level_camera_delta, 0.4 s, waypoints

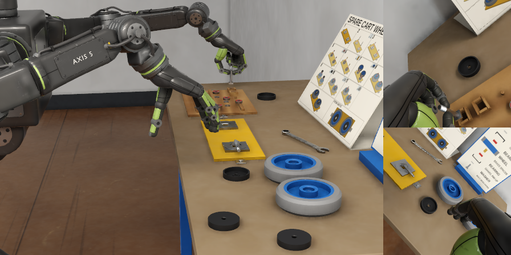R -25 380 1174, 0 100 -1, 94 0 34, 96, tips 15 -12 123, 21 106 124, 4 106 125, -13 107 122, -28 104 102. L 120 456 1939, 0 100 -1, -100 0 -9, 0, tips 17 -35 106, 19 -54 108, 7 -44 66, -10 -41 59, -22 -41 53. Base. Camera 508, -1 31 95, 100 2 0

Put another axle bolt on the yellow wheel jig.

R500500500 L497455483500500500501t501497498i500503498m500500501r500500500l500500500
